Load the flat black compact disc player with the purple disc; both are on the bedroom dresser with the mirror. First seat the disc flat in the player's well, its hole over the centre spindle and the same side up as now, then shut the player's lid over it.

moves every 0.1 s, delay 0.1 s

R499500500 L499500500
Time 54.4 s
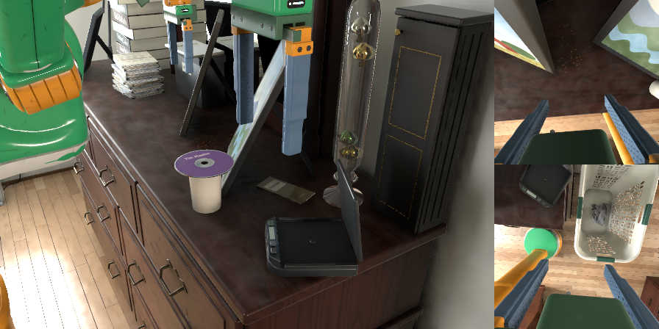C528 R506549357501600500551499414080e459499335 L460573514500600500550500414080e412527501

Re504505497
Re509514492
Re513520489 L498500499
R499500499e514521490
Re515520493
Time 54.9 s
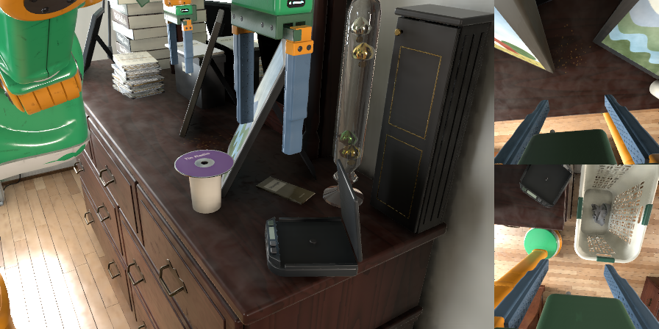C528 R506549357501600500551500414080e463504332 L460573514500600500550500414080e412527501

Re514520495
R497503502502500501500
R496507507505501502500
R494512513510502503500
R492517518514503505500
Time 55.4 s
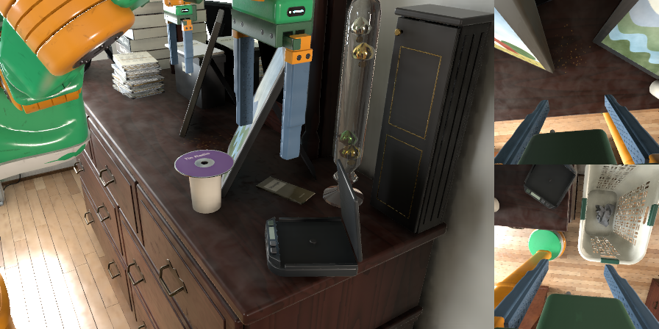C528 R505551359499600505549505413080e468512329 L460573514500600500550500414080e412526501

R491519521516503506500
R491520522517503506500
R491519523517502506500
R491519523517502506500e512554503 Le502500500
R491519522517503506500e504546504
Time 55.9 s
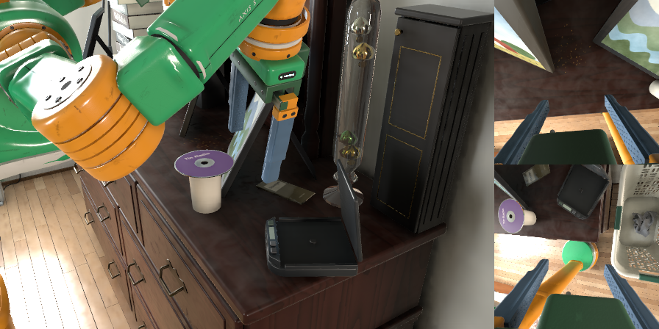C528 R501561371490593534543535417080e472531326 L460573514500600500550500414080e412526501

R491520520517505507500e495541502
R491518521517504506500
R491517522517503506500
R491517524517503506500
R490517525517503506500
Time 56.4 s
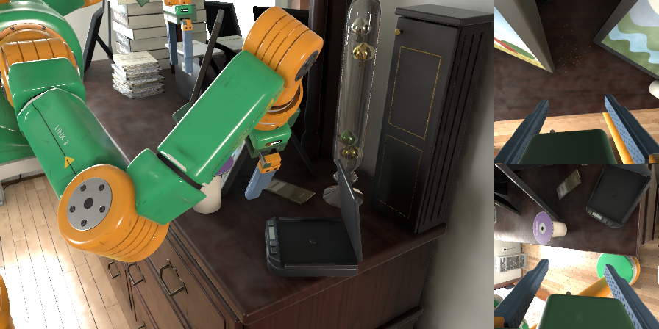C528 R497571382483576562532564430080e471555329 L460573514500600500550500414080e412527501

R489517527517503506500
R488517529517503506500
R487516530517504506500
R486516530517503506500
R487516530516503505500e476523515
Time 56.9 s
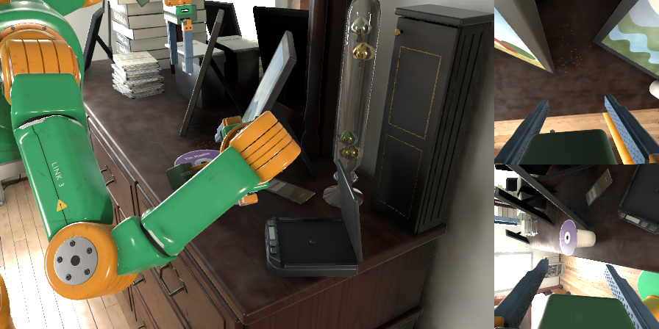C528 R492581397481551584519586452080e461573336 L460573514500600500550500414080e412527501

R488516529516503505500
R488516529517504506500
R488516529517504506500
R488516529516503506500
R488516528516503506500
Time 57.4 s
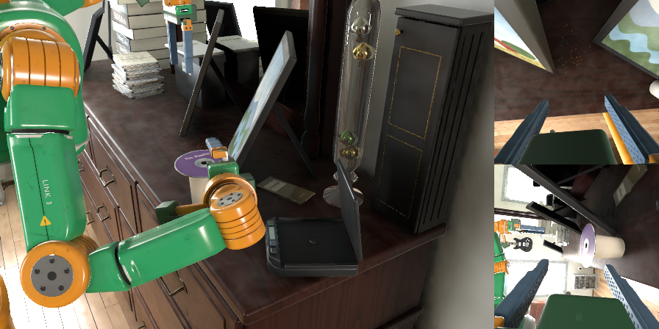C528 R486589413482521596507598480080e448585346 L460573514500600500550500414080e412527501

R490515524514503505500
R492512518511502504500
R495507510506501502500
R498503504
R499501500
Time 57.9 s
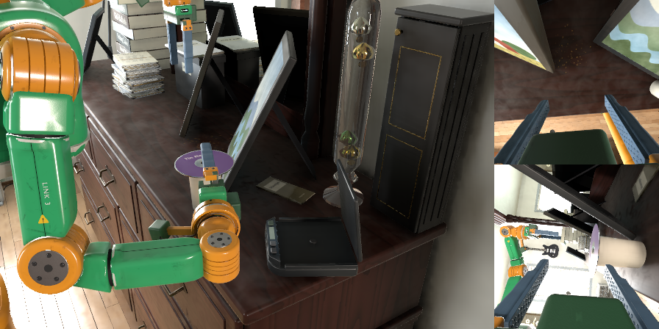C528 R482595423485500599500600500080e440589356 L460573514500600500550500414080e412527501

hold
R499500499500500500500
R499500499
R499501500500500500489
R499506503
R498511508500500500477
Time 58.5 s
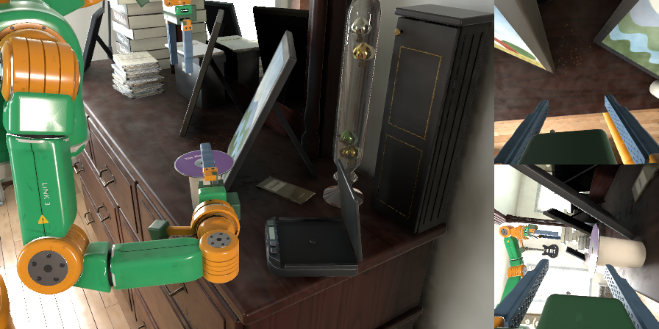C528 R481596423485500599500600500076e440589357 L460573514500600500550500414080e412527501

R498515512
R498515514500500500487
R497512515
R497508514499501499492
R498505512
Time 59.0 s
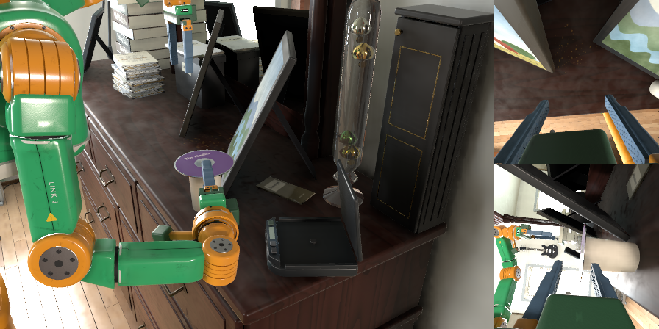C528 R480602430485499599500600501040e441590361 L460573514500600500550500414080e412527501

R498503509
hold
R499500500
hold
R499500499500500500468
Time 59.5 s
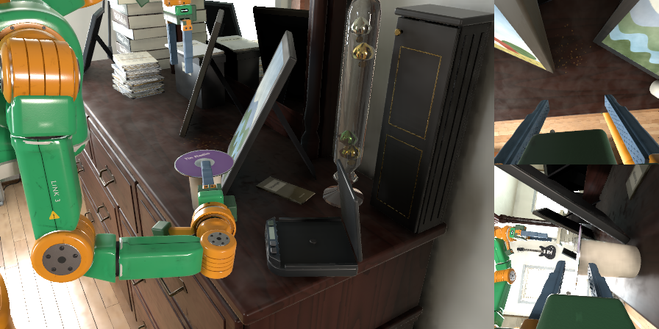C528 R480604434486501599500600500032e440591363 L460573514500600500550500414080e412527501

hold
hold
hold
hold
hold
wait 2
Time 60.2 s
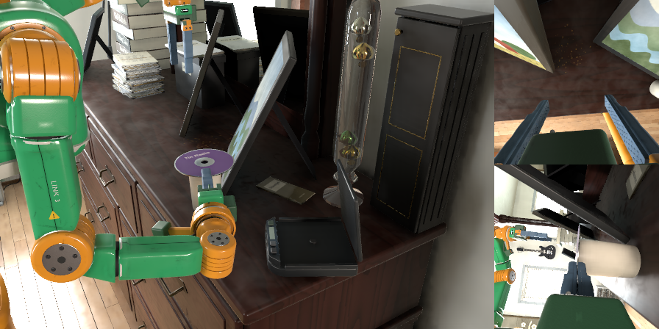C528 R480604434486501599500600499000e440591363 L460573514500600500550500414080e412527501

hold
R499500498
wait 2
R500499499
R500495497
R501491493499502501500
R503488487497505501500
R507488481496507501500
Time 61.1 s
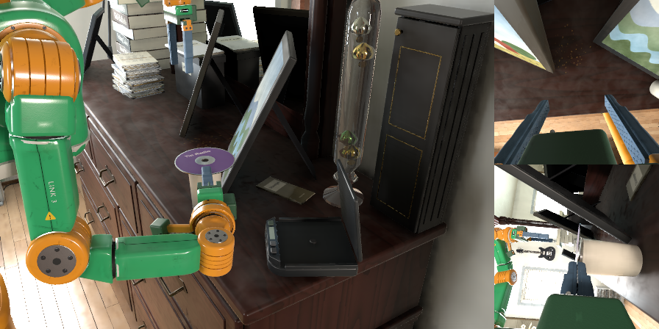C528 R480601432488502599500600498000e439590362 L460573514500600500550500414080e412527501

R513492475494510502500
R517497472492513503500
R520500471492515502500
R522502473492515502500
R524502477491515503500
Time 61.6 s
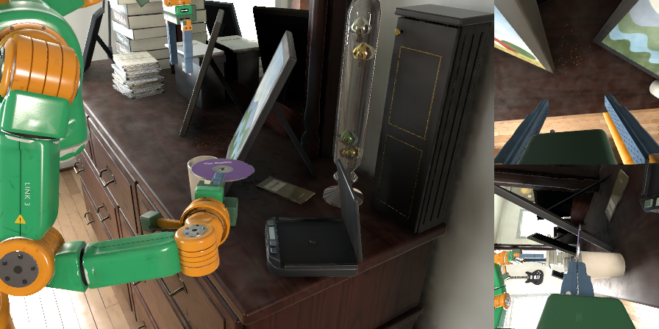C528 R489599419509516598495599485000e433588355 L460573514500600500550500414080e412527501

R526502480491515503500
R527502482491515502500e500499499
R528502483491515502500e502500501
R528502484491516502500
R528502484491516502500
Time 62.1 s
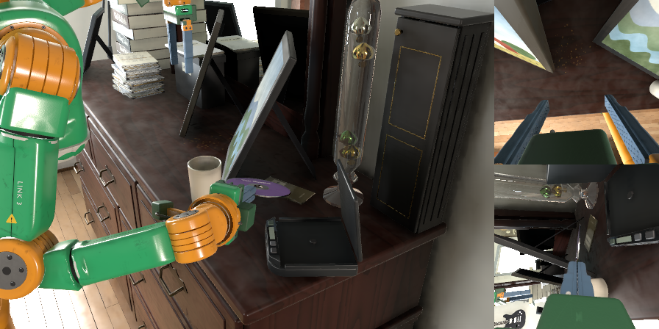C528 R503600409533533589484594471000e433587352 L460573514500600500550500414080e412527501

R527503484491515502500
R526506486492514502500
R525511489493512502500
R522517492494509501500
R517517495496506501500
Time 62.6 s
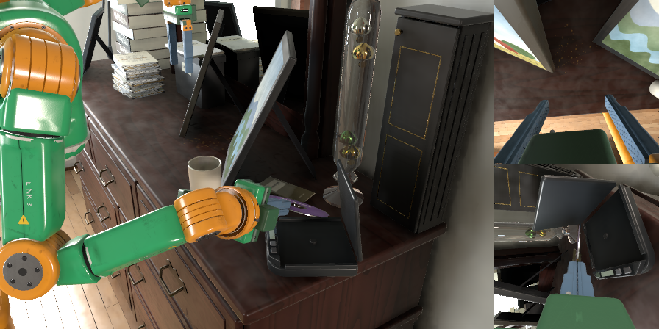C528 R517604403550546573473589463000e437587352 L460573514500600500550500414080e412527501

R511515497498504500500
R505509498
R501503499499501500500
hold
hold
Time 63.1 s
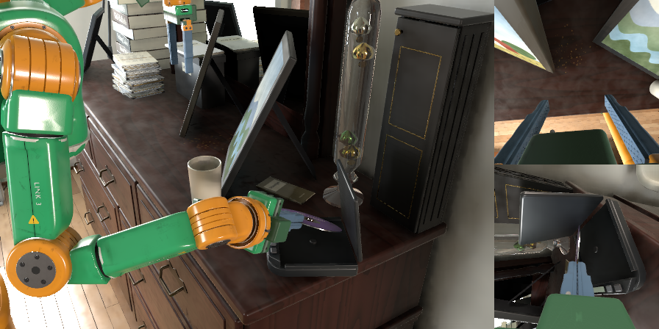C528 R521609402554549569471587461000e439588354 L460573514500600500550500414080e412527501

R502502499
R505504498
R507505498
R506505498
R504504499
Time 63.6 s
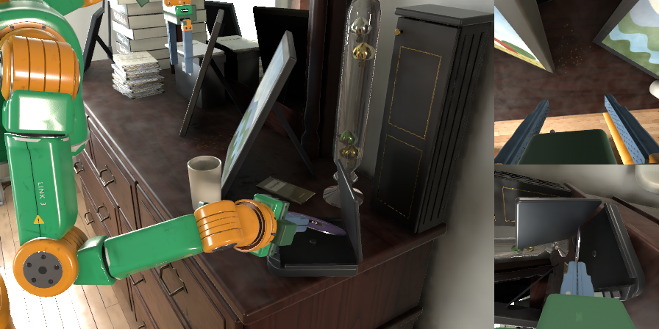C528 R523610402553549569471587461000e441588355 L460573514500600500550500414080e412527501

R501504499
hold
R499501499500500500520
hold
hold
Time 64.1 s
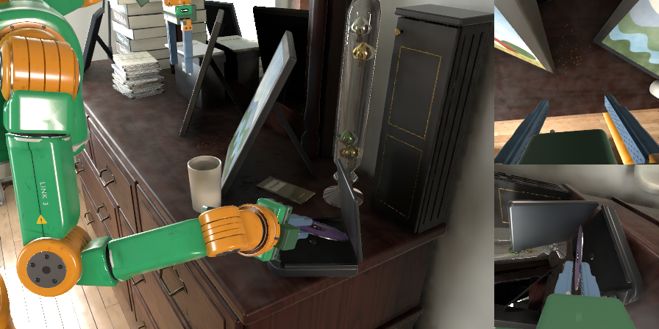C528 R524612401553549569470587461019e442588355 L460573514500600500550500414080e412527501

hold
R498500499
R497503497
R496507495
R495509494
R495510494
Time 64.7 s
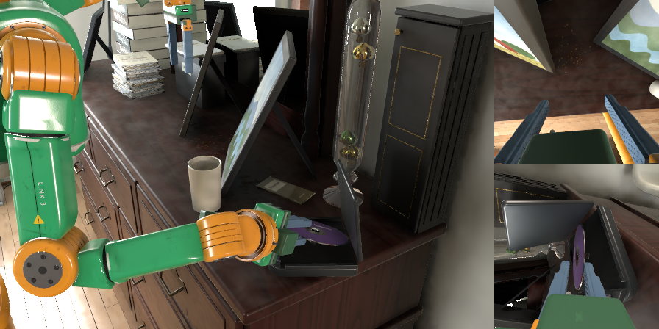C528 R523614400553549569470587461020e441588354 L460573514500600500550500414080e412527501

R496509495
R496508496
R497507496
R497506496
R497504496
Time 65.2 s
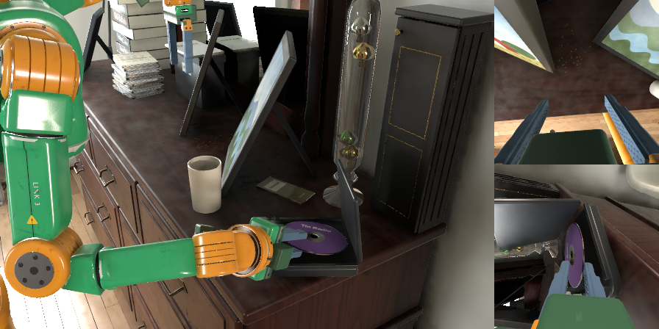C528 R521618398553549569471587461020e439588354 L460573514500600500550500414080e412527501

R497501496
R496499496
R495497495
R495493495498501501500
R496488495496500503500
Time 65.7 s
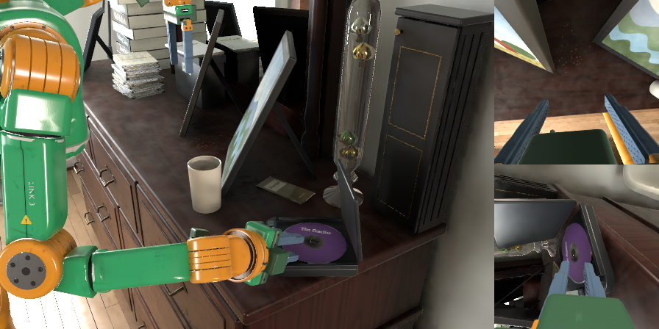C528 R520618396553549569470587461020e437588353 L460573514500600500550500414080e412527501

R497487497493499506500
R498489499491499508500
R499490501489500509500
R500491501489500508500
R500495500492500505500
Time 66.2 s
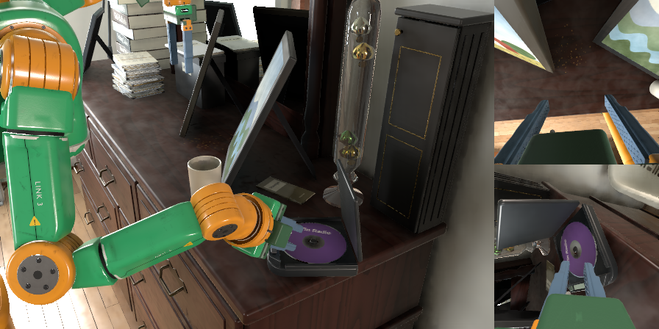C528 R519612395546566560460575448020e442586349 L460573514500600500550500414080e412527501

R500498499
hold
R499499499501500500500
R500498500501501500495
R507488504499503501500
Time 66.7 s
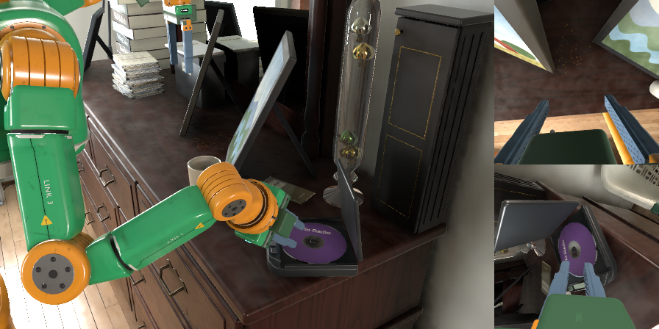C528 R519611395544570556457572445020e446586348 L460573514500600500550500414080e412527501

R515476509498505502493
R523466512497507503500
R527460514496508503493e553488519
R530459514496508503500
R532462514497507502500
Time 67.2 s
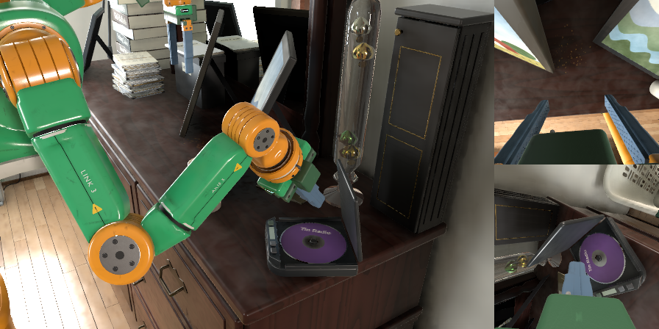C528 R530596401546575547448566446000e463583353 L460573514500600500550500414080e412527501

R535471512499505501500
R535482510
R525500507501501499500
R512516504
R493524502
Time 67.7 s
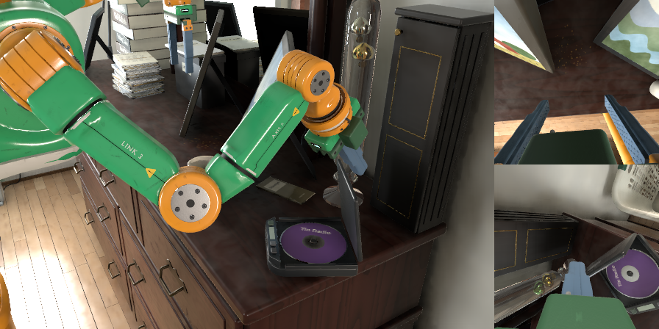C528 R546588406547578542442563448000e482572363 L460573514500600500550500414080e412527501

R477525500
R464524499
R459525499
R460529500
R465533500
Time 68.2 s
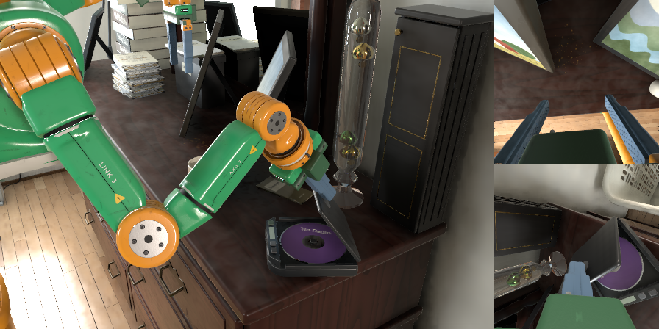C528 R532600406549576542444565449000e469582359 L460573514500600500550500414080e412527501

R472537500
R479537499
R487530499
R493521499
R496513499
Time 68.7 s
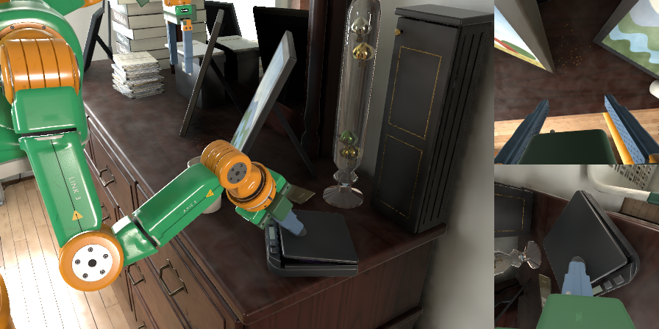C528 R521617406548576543444565448000e452588356 L460573514500600500550500414080e412527501

R497509499
R498505499
R499504499500500501500
L500500499
hold
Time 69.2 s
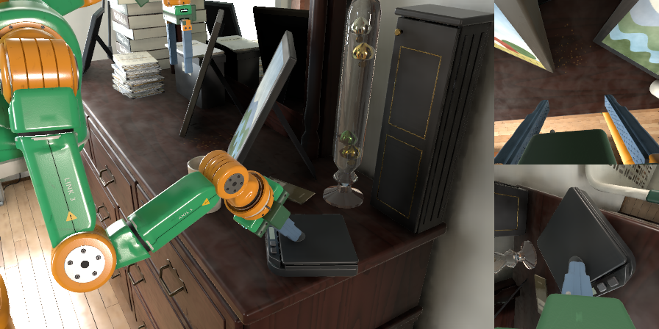C528 R521619406549576543444565449000e450588355 L460573514500600500550500414080e412527501

R499502499
R499495499
R498486498
R496472495
R492463491500500500540
R486459484
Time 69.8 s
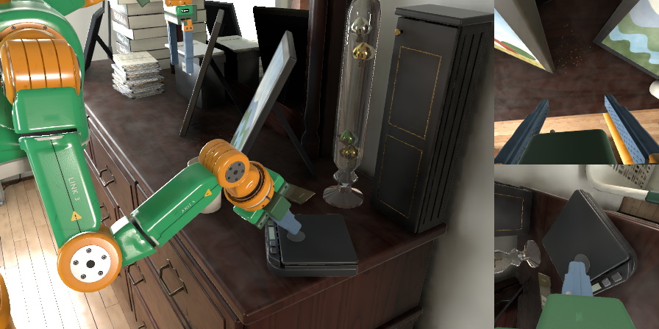C528 R520614406548577543443564448000e452587355 L460573514500600500550500414080e412527501

R483461478500499500540
R481467476500499500540
R483476478500500500540
R489487486499500500500
hold
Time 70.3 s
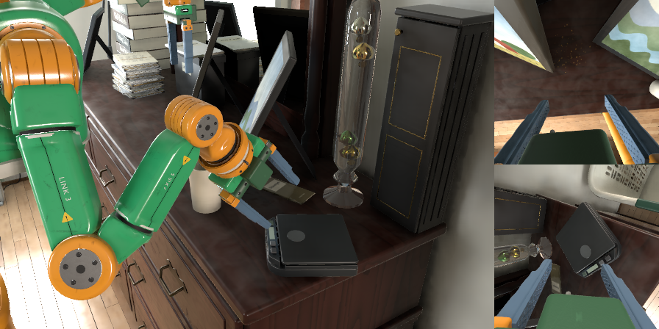C528 R512595396548576543444565449080e453585349 L460573514500600500550500414080e412527501

hold
hold
hold
hold
hold
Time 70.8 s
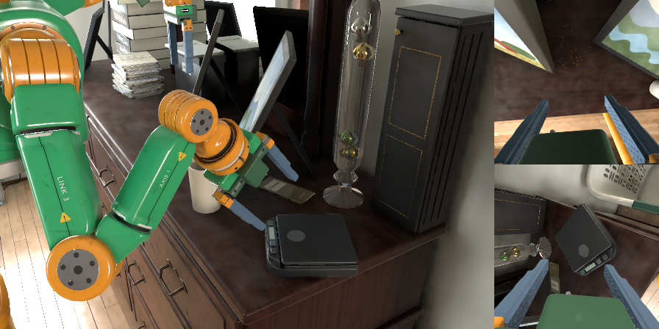C528 R512594395548577543444564448080e454584348 L460573514500600500550500414080e412527501

hold
hold
hold
hold
hold
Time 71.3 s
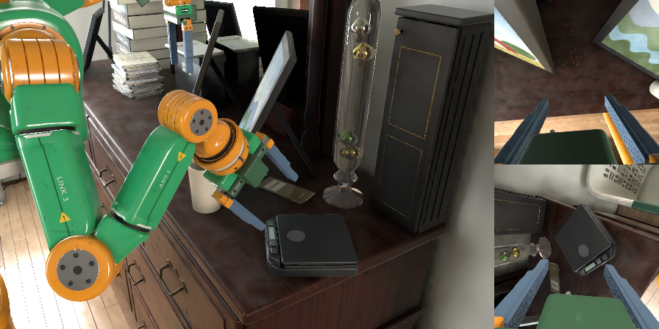C528 R512594394548577543444564448080e454584348 L460573514500600500550500414080e412527501

hold
hold
hold
hold
hold
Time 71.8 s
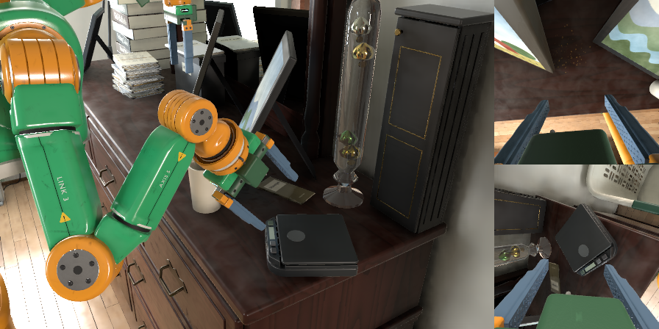C528 R512594394548577543444564448080e454584348 L460573514500600500550500414080e412527501

done
